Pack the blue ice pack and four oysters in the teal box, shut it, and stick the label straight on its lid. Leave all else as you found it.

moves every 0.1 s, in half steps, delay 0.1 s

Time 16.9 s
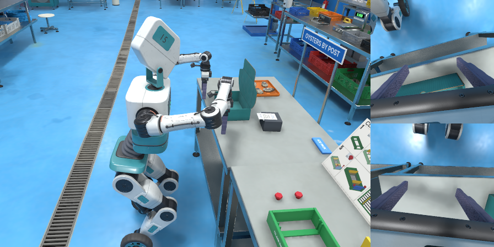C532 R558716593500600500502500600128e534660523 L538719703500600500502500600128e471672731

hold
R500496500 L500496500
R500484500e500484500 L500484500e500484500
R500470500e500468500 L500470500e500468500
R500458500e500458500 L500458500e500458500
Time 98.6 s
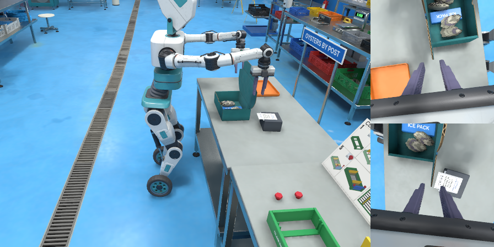C532 R615689644499600505599500510040e542635633 L605697747503595470400500490040e552652821

R498526524 L503530473
R497510510
hold
hold
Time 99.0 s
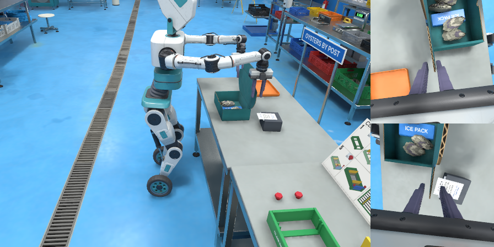C532 R615694648500600505600500509022e542638632 L606702743504595469400501490004e553655817

hold
hold
hold
L500500500500498500500
R497500499500508500500 L496500499500490500500
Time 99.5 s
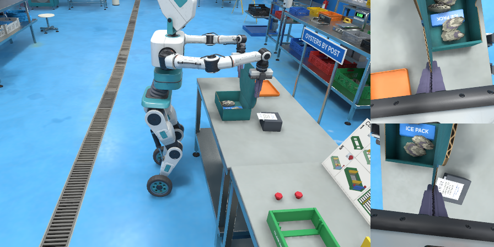C532 R615694648499600505600500509002e542638632 L606702743503595469400500490002e553655817

R491500499500520500500 L489500500500480500500
R485500499500530500500 L484500497500470500500
R481500500500538500500 L481500494500464500500
R477500502500544500500 L478500491500458500500
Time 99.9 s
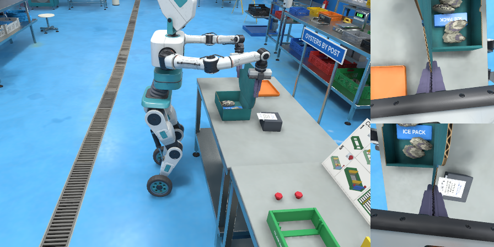C532 R613694648500600505600500496002e540638629 L604702742508595470403500476002e552655820

R476500504500548500500 L474500488500452500500
R476500509500552500500 L473500484500448500500
R474500511501556502500 L474500482501446502500
R476498515501558502500 L477500477499444503500
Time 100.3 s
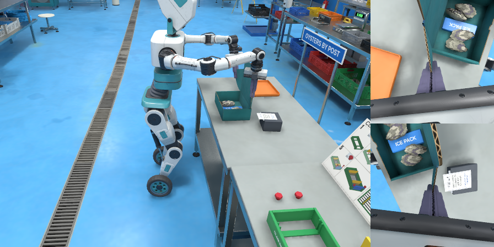C532 R607694650503600505590499457002e534639622 L597702740520595475420501440002e552655821

R476498517500560500500e486490486 L478500474501442502500
R478500521500560500500 L479500471500442500500
R481500524500558500500 L483500470500442500500
R484498525500556500500 L487500469501444502500
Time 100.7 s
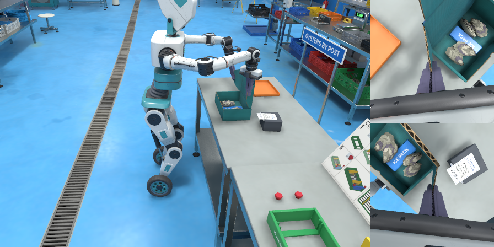C532 R602694653504600503567500426002e532638619 L593702735527595484448500414002e554655816

R487498524501554502500 L491500469499446503500
R489500523500550500500 L494500470500452500500
R491500522500546500500 L494500472500456500500
R490502520501540496500 L496502476499462496500
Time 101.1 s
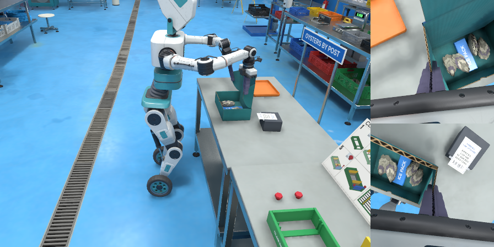C532 R599694658505600502533500405002e532637619 L591702729531595496487500401002e557653804

R489504517501534491500 L494506479499468492500
R484510510503522484500 L490510484501478485500
R480514503503512478500 L486514490501488478500
R474518499503506473500 L482520496503496473500
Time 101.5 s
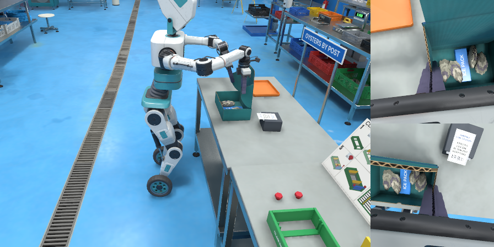C532 R596696662515599501507500400002e526639613 L589704724540592505512500401002e557654795

R473522497502502471500 L482522496504498471500e500498489
R473524497502500470500 L482526498504500469500e501484485
R473528497503500467500 L484528497503500467500e501482478
R473530497501500468500 L485528499503500467500e499484468
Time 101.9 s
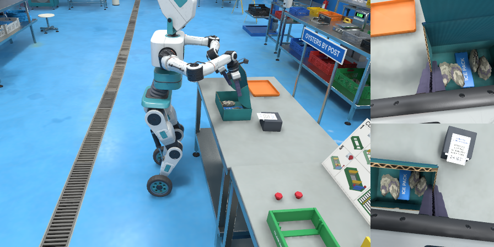C532 R591700661535594503506501400002e516642605 L586708723558581507514499401002e557653793

R475530496502500471500 L487528498504500469500
R480528499501500474500 L489528500504500471500
R483528500502500476500 L491526499503500473500e495478446
R487524498501500480500e464510490 L494522500503500478500e495466444
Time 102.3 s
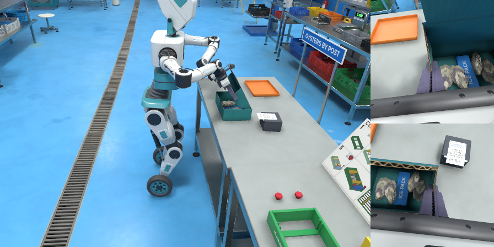C532 R586706661558581505506502400002e501648598 L583714723576564508513498401002e557653786

R489520500499498485500 L496518499502500482500e494486455
R494512500500498494500 L496512501
R496504501500500500500 L498506501501498497500
hold
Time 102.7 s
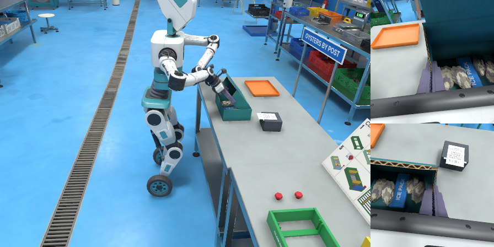C532 R584710661569572506507502400002e494650596 L582717723584553509512497401002e556649777

hold
R500502500499500503534 L500502500502500499500
hold
hold
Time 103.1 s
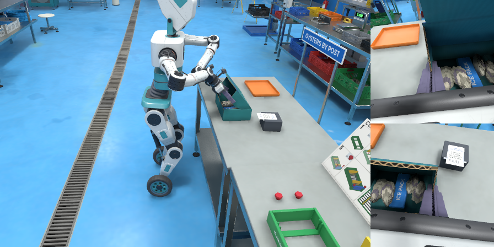C532 R584711661569572506507502400012e494650596 L582718723585553509512497401002e556649777

R500500500 L500502500
hold
hold
R499500498
R482494498498500513500
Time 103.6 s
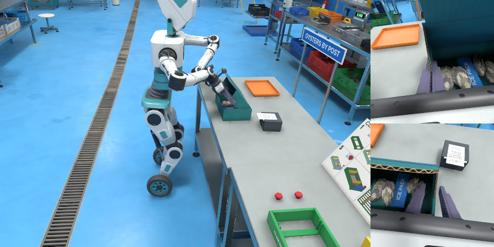C532 R584710661568573506507502400036e494650597 L582718723585552509512497401002e556649777

R458488496498500529500
R445478488495496538500
R442470476492492543500
R468462452490482536500
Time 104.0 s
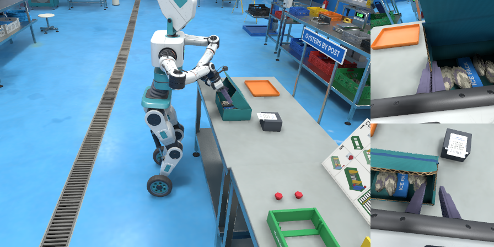C532 R576708659554584505507501400036e494648596 L582718723585552509512498401002e556649777

R501456427485470523500
R527446422481458513500
R542434434477450508500
R551422465476442504500
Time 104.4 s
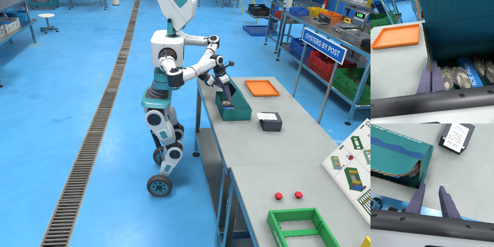C532 R574698646536593504529493404036e492645596 L582718723585552509512497401002e556649777

R557416494475434503500e566460523
R558416513475432501500
R556420525475434501540
R542438545476434498540
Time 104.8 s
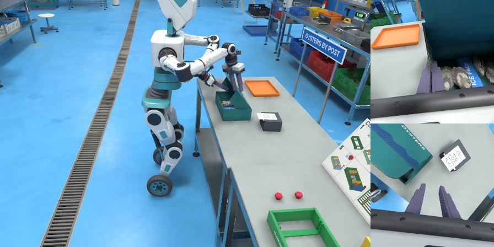C532 R588678644531595504573478435036e509636603 L582718723585552509512498401002e556649776

R527456569475432496540
R513472589476434494540
R506480600478436493534
R498494601483448493500
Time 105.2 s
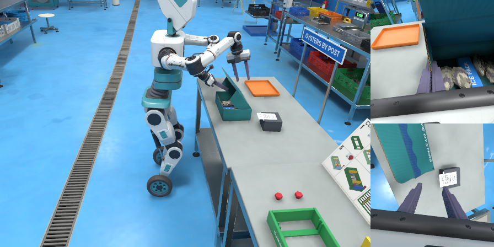C532 R593669657532595503592469477066e518631609 L582718723585552509512498401002e556649776

R492506594488464496500e536480536
R486516586493480498500
R482522579
R471526555
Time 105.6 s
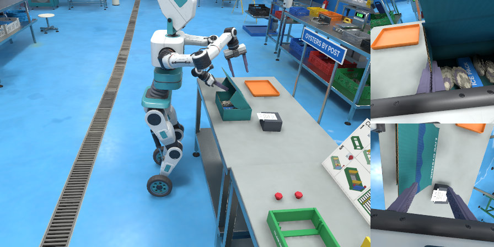C532 R591669678534594502594466509078e527627617 L582718723585552509512498401002e556649776

R461526527
R456528507
R458534500
R461544499
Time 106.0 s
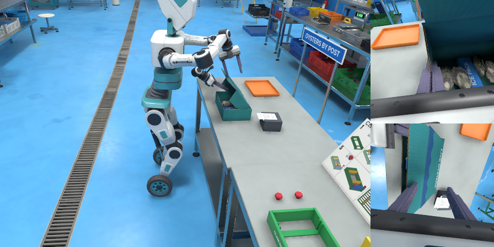C532 R584675686535594502593465509077e528628618 L582718723585552509512497401002e556649776

R467554497501498504500
R480558497
R489562498
R502558499
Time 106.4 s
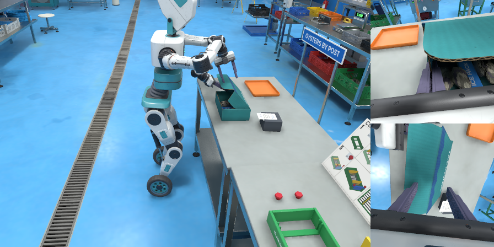C532 R578686685535593503593464509076e526634614 L582718723586551508511497401002e556649776

R513552500
R513536500
R508520499
hold
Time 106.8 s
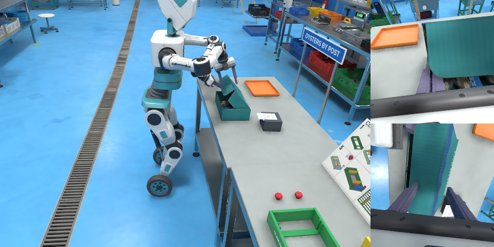C532 R579694686534594503594466509078e527637615 L582718723585552508511497401002e556649777

hold
R491490499500504500500e495486498
R482478498500506500500 L501498504503496501532
R487482498
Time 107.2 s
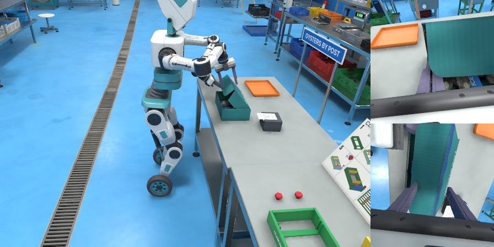C532 R579693686534594503594466508078e527636615 L582718723585553508511496401002e556649777

L501500502
hold
hold
hold
